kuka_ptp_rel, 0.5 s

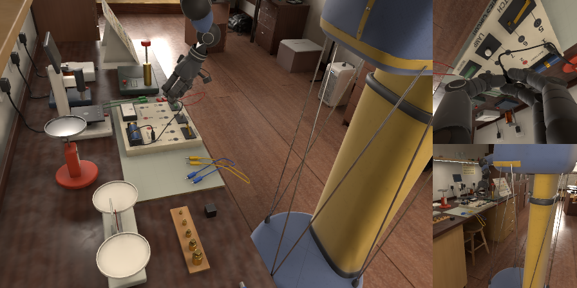R joints 74 47 -109 124 -71 -52 120, 607 -256 894, 40 -13 -91, 66 73 19, 0, tips 0 -10 159, 15 14 162, -15 1 157. Torso joints 892. Base. Camera 733 731 1431, -24 -77 -59, -97 23 9

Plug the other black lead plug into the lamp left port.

PTP_REL {A1 -0.95, A2 0.85, A3 7.25, A4 -18.60, A5 1.65, A6 43.78, A7 -12.44}
SET_base({forward 0.0, left 0.1, turn_left 0.04})
